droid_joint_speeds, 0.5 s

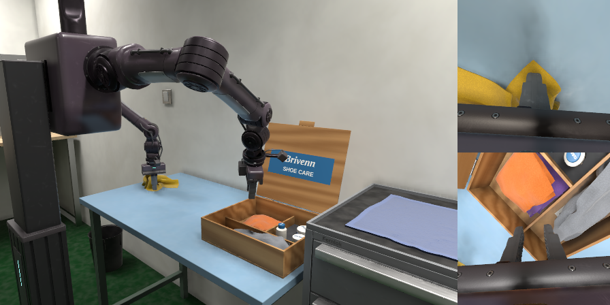R joints 19 91 -44 108 -47 6 -32, 415 -388 176, 25 28 -93, -62 -69 -38, 28. L joints 75 39 -121 70 -48 2 10, 497 303 14, 0 0 -100, -91 42 0, 0. Torso joints 860. Base. Camera -363 -1035 523, 71 68 -21, 69 -72 0

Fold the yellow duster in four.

[0.00, -0.01, 0.00, 0.00, -0.01, 0.00, 0.00, 0.74, 0.00, -0.02, -0.03, 0.06, 0.02, -0.04, -0.09, 1.00, 0.000, 0.000, 0.000, 0.000]
